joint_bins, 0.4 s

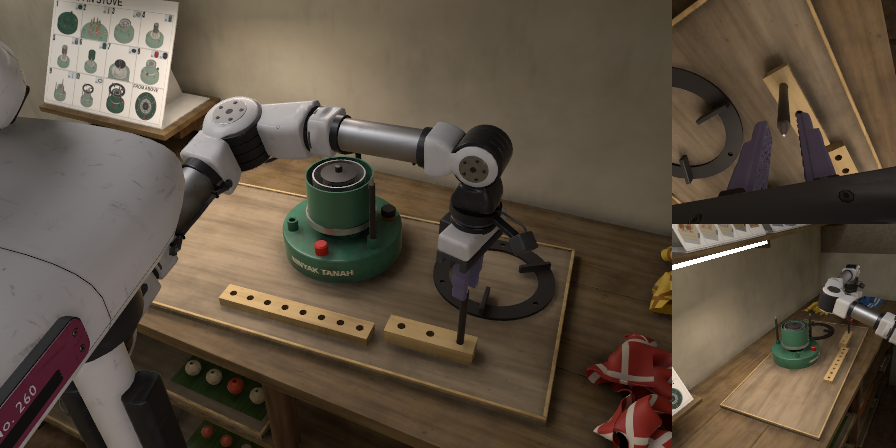R joints 10 106 87 93 74 93 12, 517 -449 164, 0 1 -100, -90 44 0, 24. Torso joints 560. Base. Camera -163 -446 779, 77 22 -60, 23 -97 -5

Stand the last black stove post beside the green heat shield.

127 121 135 133 135 120 126 56 128 128 128 128
